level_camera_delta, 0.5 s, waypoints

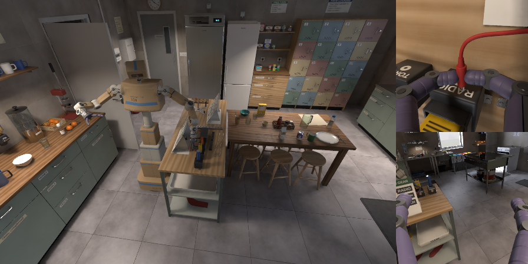R -984 884 1473, 84 7 -54, -54 13 -83, 126, tips 0 -74 146, 0 74 147. L -75 1255 1440, -5 93 -38, 8 38 92, 5, tips 0 11 129, 0 -11 129. Base. Camera 1324, -1 58 82, 100 2 0

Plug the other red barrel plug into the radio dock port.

R500500500 L499533479491501489495t500486490i500523484 B500500500
